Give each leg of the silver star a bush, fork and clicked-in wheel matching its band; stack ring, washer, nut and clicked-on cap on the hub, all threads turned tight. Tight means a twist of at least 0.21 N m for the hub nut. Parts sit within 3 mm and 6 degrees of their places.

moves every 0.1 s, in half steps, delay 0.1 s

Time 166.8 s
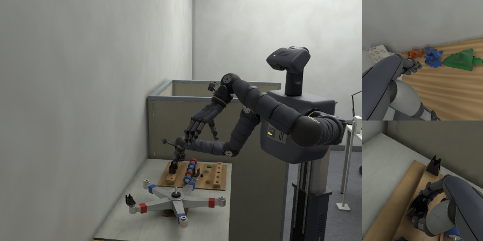C515 R489716778478597503515500599025t515526624i524566625m507566625r490540563l479539557e569666715 L518600551500600500590500544096t515512623i521394624m504394625r487393622l472396602e593579507

Rt504535486r500500497l500500498
hold
R500498500r500501497l500500498
R500488500
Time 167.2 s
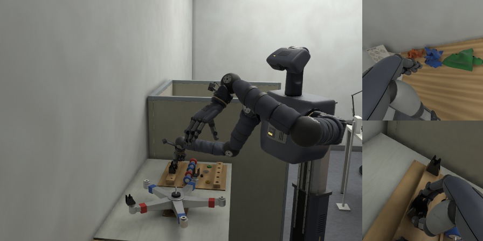C515 R489716778477597503515500599025t515526624i525566625m506566625r490540559l479540554e569666715 L518600551500600500590500544096t515512623i521394624m504394625r487393622l472396602e593579507

R500476500
R500466500r499501499l500501499
R500458500
R494448495
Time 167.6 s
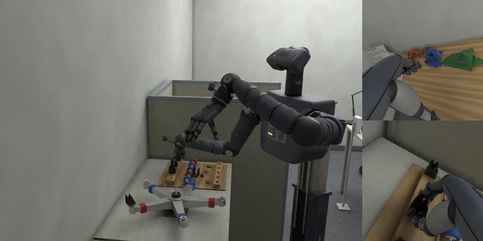C515 R489709778477597503515500599025t515526624i525566625m506566625r490542557l479541552e569666715 L518600551500600500590500544096t515512623i521394624m504394625r487393622l472396602e593579507

R482438487r500501499l500501499
R460436471
R437438454e448482499
R421450436
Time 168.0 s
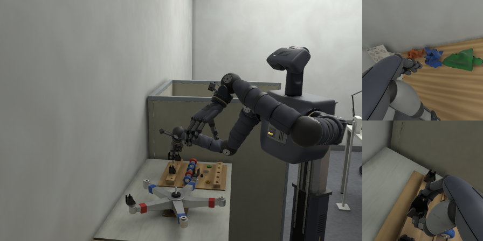C515 R483698774477597503515500599025t515526624i525566625m506566625r490542556l478542551e566665715 L518600551500600500590500544096t515512623i521394624m504394625r487393622l472396602e593579507

R414460427499504497500
R415470416498516499500
R418474409500526500500
R429482398500532500500
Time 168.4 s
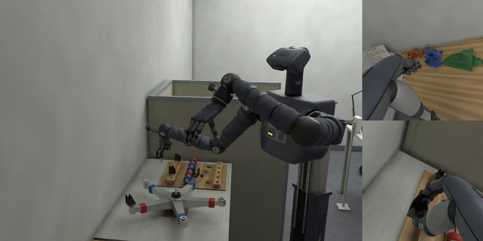C515 R466690758478598505522500597025t515526624i525566625m506566625r490542556l478542551e550660710 L518600551500600500590500544096t515512623i521394624m504394625r487393622l472396602e593579507

R439486392500536500500
R452492387500538500500
R463496381500540500500t505535486r500501499
R476500378500538500500
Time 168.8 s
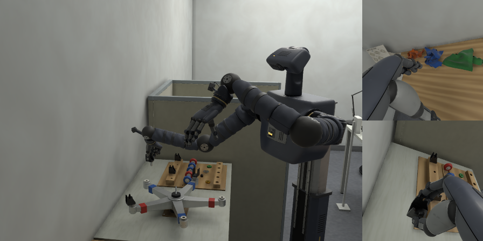C515 R453688731481598511551500586025t515526624i525566625m506566625r490543556l478542551e528650690 L518600551500600500590500544096t515512623i521394624m504394625r487393622l472396602e593579507

R486502380499536502500
R493506392499530502500
R497510409500522500500
R499514434498512499500
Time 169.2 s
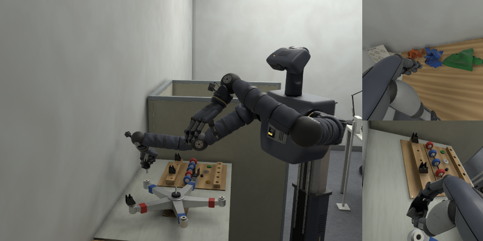C515 R451689711483597515567500574025t516526624i525566625m506566625r490543556l478542551e523644678 L518600551500600500590500544096t515512623i521394624m504394625r487393622l472396602e593579507

R500514456498506499500
R501510478
hold
hold
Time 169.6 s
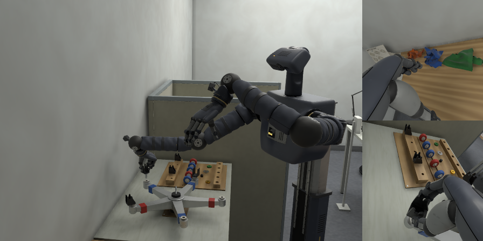C515 R451691702484597516570500571025t516526624i525566625m506566625r490543555l478542551e521641672 L518600551500600500590500544096t515512623i521394624m504394625r487393622l472396602e593580507

R500508500500498500500
R500516500500496500500
R500520500
R500516500
R500514500
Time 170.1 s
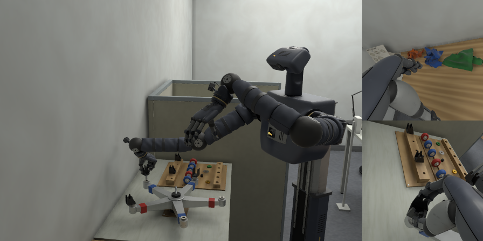C515 R451694702484597515569500572025t516526624i525566625m506566625r490543555l478542551e521641672 L518600551500600500590500544096t515512623i521394624m504394625r487393622l472396602e593580507

R500516500
R500518500
R500518500
R500516500
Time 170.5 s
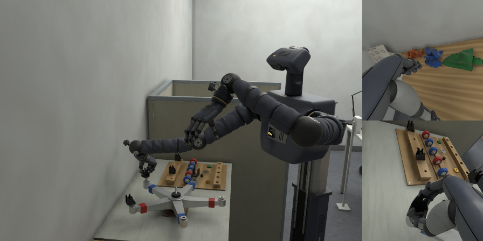C515 R451697703484597515569500572025t516526624i525566625m506566625r490543555l478542551e520641673 L518600551500600500590500544096t515512623i521394624m504394625r487393622l472396602e593580507

R500514500
R500510500
R498508499
hold
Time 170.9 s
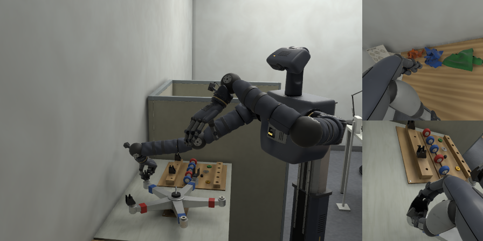C515 R451701703484597515569500572025t516526624i525566625m506566625r490543555l478542551e520640673 L518600551500600500590500544096t515512623i521394624m504394625r487393622l472396602e593580507

hold
hold
Rt504527491i497486496m499487495
Rt501509498i499495499m500495499
Rt500499500i500501500m500501500
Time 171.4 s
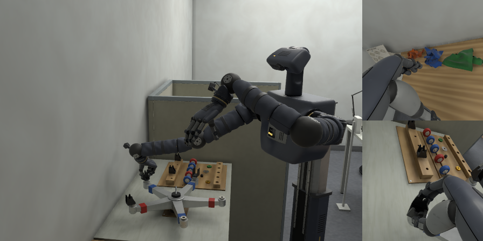C515 R451701703484597516569500572025t516526624i524567625m506566625r490543555l478542551e520639673 L518600551500600500590500544096t515512623i521394624m504394625r487393622l472396602e593580507

Rt500498500i501502500m500502500
Rt500497500i500503500m500503500
R500502500t500496500i500504500m500503500
Rt500493500i500508500m500508500r500498504l501498502
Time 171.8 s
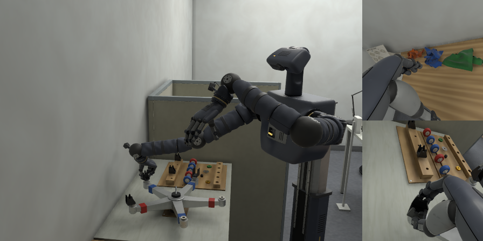C515 R451701702484597515569500572032t516523624i525570626m506570626r490543555l478542551e519639673 L518600551500600500590500544096t515512623i521394624m504394625r487393622l472396602e593580507

Ri500505500m500506500r500499503l500499503
Rt500497500i499503500r500498507l501498506
Rr500499504l500499504
R500498500l500500502
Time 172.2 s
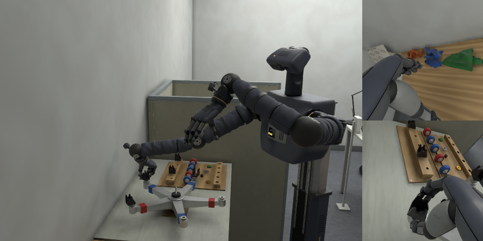C515 R451701702484597515569500572044t515517624i524576626m507576626r490541561l479540556e520639673 L518600551500600500590500544096t515512623i521394624m504394625r487393622l472396602e593580507

R500486500r500500502l500500502
R500474500l501499503
R502464501r500500502
R501460503r500500502
